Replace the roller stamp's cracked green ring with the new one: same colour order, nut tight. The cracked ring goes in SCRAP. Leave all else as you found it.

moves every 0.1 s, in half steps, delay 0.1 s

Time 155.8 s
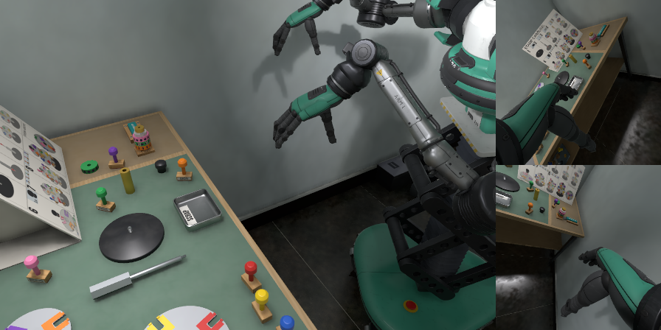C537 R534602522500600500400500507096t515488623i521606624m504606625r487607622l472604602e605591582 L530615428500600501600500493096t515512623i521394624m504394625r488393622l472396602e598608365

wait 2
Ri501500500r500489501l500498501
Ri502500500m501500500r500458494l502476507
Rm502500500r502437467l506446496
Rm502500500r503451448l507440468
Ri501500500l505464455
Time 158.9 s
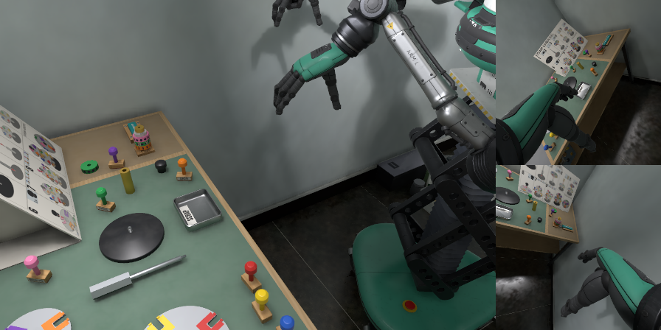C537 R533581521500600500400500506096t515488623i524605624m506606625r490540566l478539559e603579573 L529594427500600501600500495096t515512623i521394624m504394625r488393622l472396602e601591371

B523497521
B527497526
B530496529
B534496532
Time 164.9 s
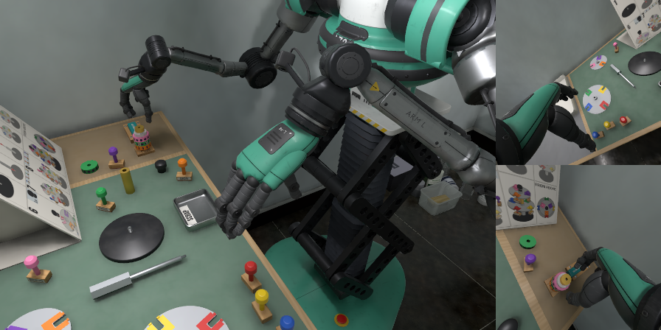C537 R420633487500600499421501561049t515514624i524576625m506580625r490540566l478539559e506614522 L504594351499600501589500546096t515512623i521394624m504394625r488393622l472396602e597589349

R497512495501598498500t500502500i500497500m500495500 L516500488
R497510497500594500500t500503500m500497500e485476375
R498512499501596498500t500503499i500497499m500498499e494462349
R504518495501600496500t499500500i500499500m500499500e483436350
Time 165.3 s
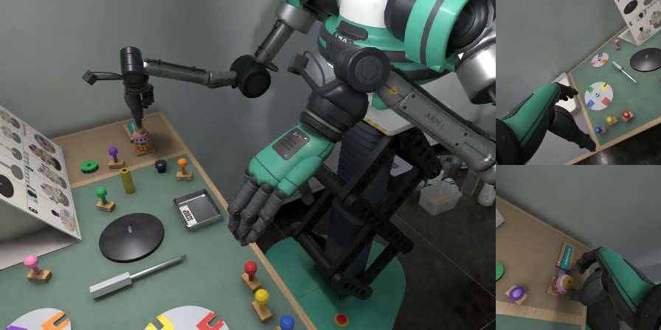C537 R419635486499600499479501598037t515520624i524571625m506572625r490540566l478539559e500610501 L507594349499600501589500546096t515512623i521394624m504394625r488393622l472396602e603587349

R504522493503600497500t500503500i500499500m500498500e463412386
R502524492503598497500t501512498i499495499m500494499r500501498l501501498e447400429
R500520492502568499500t500501500i500501500m500501500r500501500l501500500e454424471
R502518494500530500500m500502500r500500501l500500501
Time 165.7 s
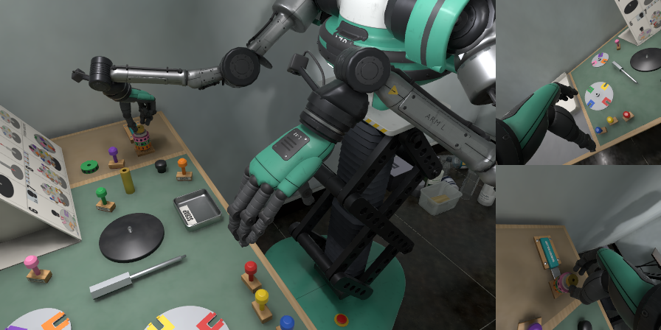C537 R420639486500600499547501588025t515527623i523568625m506568625r490541565l479539558e493594477 L507594349499600501589500546096t515512623i521394624m504394625r488393622l472396602e602587349

R502512501t500494501 L502498501
R500506500500500500500
R500500500t500499500
hold
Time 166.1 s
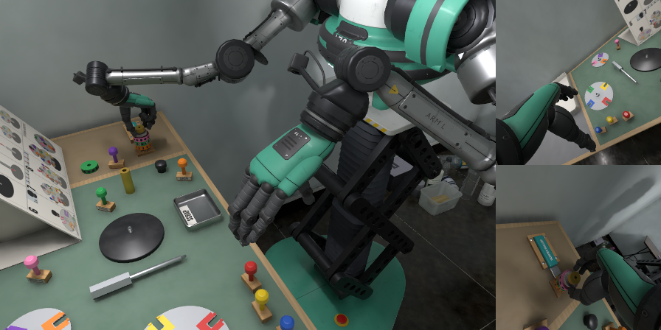C537 R420641485500600500552500585034t515522624i524571625m506571625r490540566l478539560e490590476 L507594349499600501589500546096t515512623i521394624m504394625r488393622l472396602e603587349

hold
hold
R498500501
R495500505e493500510
hold
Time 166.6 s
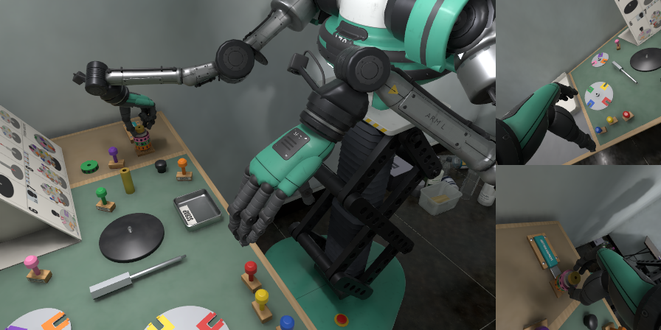C537 R420641485500600500552500585034t515522624i524571625m506571625r490540566l478539560e490590476 L507594349499600501589500546096t515512623i521394624m504394625r488393622l472396602e603587349

hold
hold
hold
Rt500505500i500496500m500496500
hold
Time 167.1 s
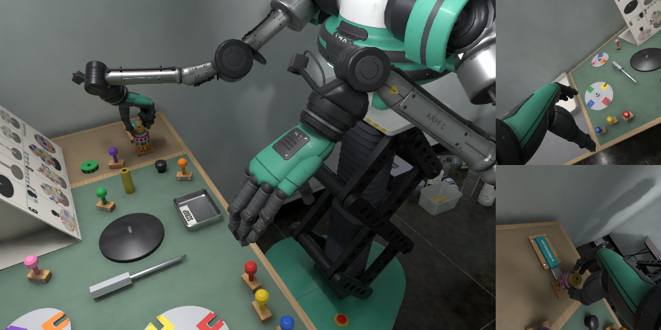C537 R419641486500600500552500585034t515522624i524571625m506571625r490540566l478539560e489590477 L507594349499600501589500546096t515512623i521394624m504394625r488393622l472396602e602587349

Ri500496500m500496500
R500500500500498500500t500504500i500496500m500496500
Rt500504500i500496500m500496500
R500500500500496500500t500499500i500496500m500496500
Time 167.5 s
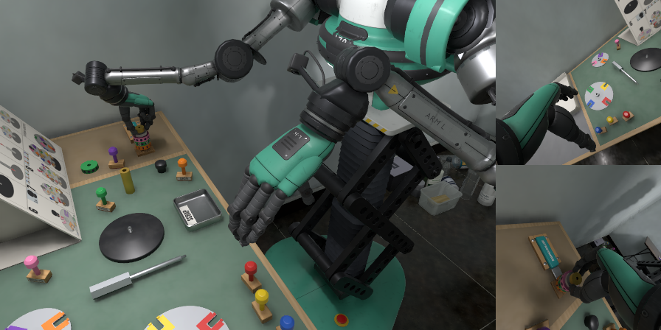C537 R419642486500600500551500586023t515527624i524565625m506565625r490540566l478539560e489590477 L507594349499600501589500546096t515512623i521394624m504394625r488393622l472396602e602587349

R500500500500494500500i500495500m500501500
R500502500500492500500i500495500
R502502501500488500500t500505499i500499499m500498499e508518508
R502502501500480500500t501513497i499496498m500493498r500500498l501500498
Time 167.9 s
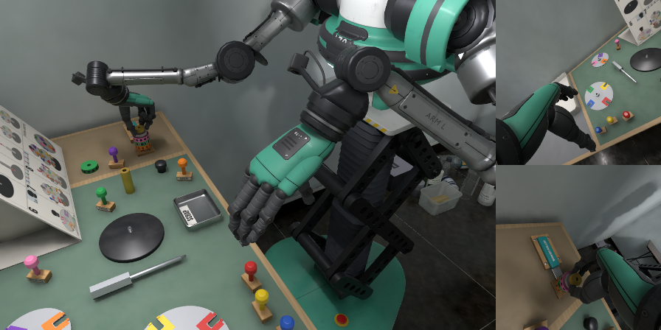C537 R419641486500600500548500588024t515526624i524562626m506566625r490540566l478539560e490591477 L507594349499600501589500546096t515512623i521394624m504394625r488393622l472396602e602587349

R499502502500466500500t501521494i498492497m500490497r500500497e522538517
R499500502500454500500r500500497l501500497e529550529
R499500504499436502500t501521494i499490497m500489496r500500497e538566550
R499500502498418501500r500500497l501500497e548572559
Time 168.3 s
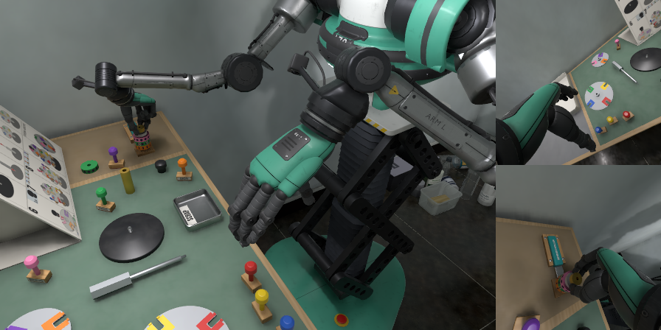C537 R419642486500600500523499597020t516529624i523562625m506564625r490540563l479539557e494598481 L507594349499600501589500546096t515512623i521394624m504394625r488393622l472396602e603587349

R501502502500402500500i499491497r500500497
R501502502499392502500r500500497l500500498
R499500502499388502500m499489495r500500497l500500498e559556587
R499500502499388502500e539538623
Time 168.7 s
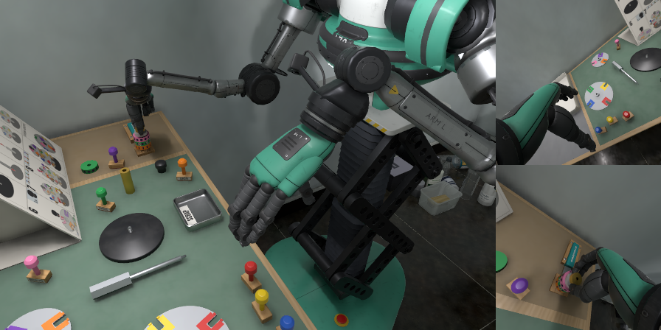C537 R419642486500600500454500589019t516528624i524561625m506564625r491540560l479539554e506613493 L507594349499600501589500546096t515512623i521394624m504394625r488393622l472396602e603587349

R499500502499386502500r499501498l500501498
R499500502499386502500e527510620
R499498502498386499500
R501498502498386499500t500520493r500501499l500501499
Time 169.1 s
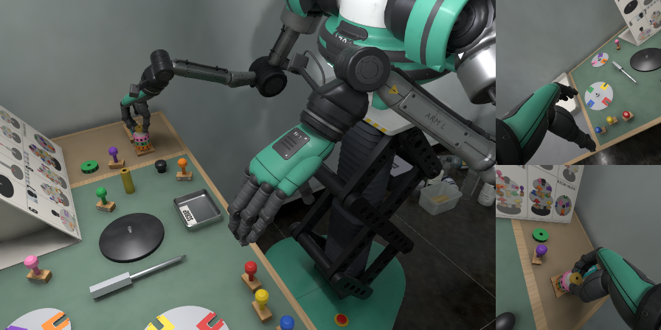C537 R419642485500600501404500527019t516529624i524562625m505564625r490541558l479540552e513618517 L507594349499600501589500546096t515512623i521394624m504394625r488393622l472396602e603587349

R500498500498386501500e494466604
R500498500498386501500
R499498502498388499500t500518494r500501499l500501499
R499496502498388499500
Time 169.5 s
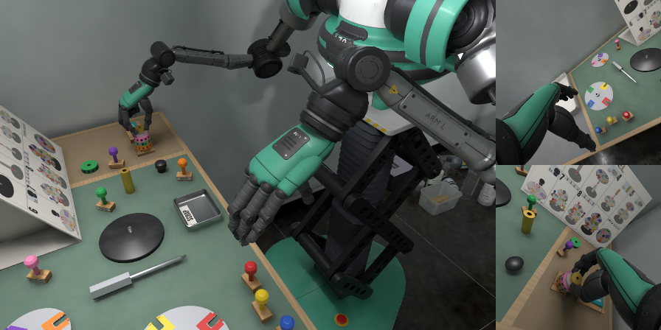C537 R420642485500600502414501449019t515530624i524562625m505565625r490541557l478541551e512612537 L507594349499600501589500546096t515512623i521394624m504394625r488393622l472396602e602587349

R500496500496388499500
R500496500496386499500e434460484
R500496500498386499500
R500496500498386501500
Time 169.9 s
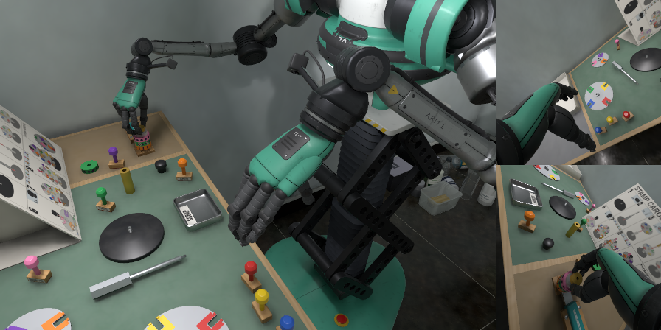C537 R420642485500600501478501403019t514529624i524562625m505564625r490542556l478542550e500603541 L507594349499600501589500546096t515512623i521394624m504394625r488393622l472396602e603587349

R498496499498388501500
R499496498500388500500t503519494m501487494r500501500
R501496496500396500500
R501498498499410502500
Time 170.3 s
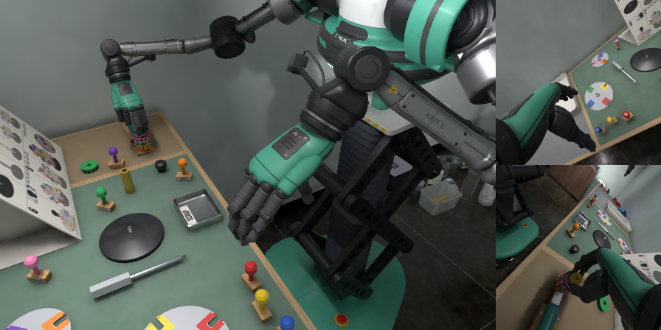C537 R420642485500600500554500416019t515529624i524561625m506564625r490543556l478542550e484592528 L507594349499600501589500546096t515512623i521394624m504394625r488393622l472396602e602587348

R501498498499444502500
R501498498502478501500
R500498500
hold
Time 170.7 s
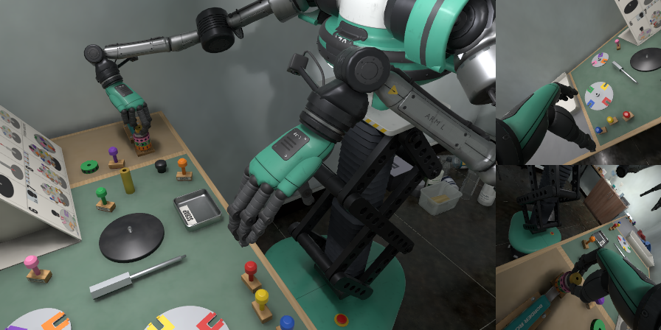C537 R420642485500600499579500439019t515529624i524561625m507564625r490543556l478542550e477583516 L507594349499600501589500546096t515512623i521394624m504394625r488393622l472396602e602587348

hold
hold
R501498498500504500500t501515496i498494498m499491496
R500498500500512500500t500505499i499498500m500497499
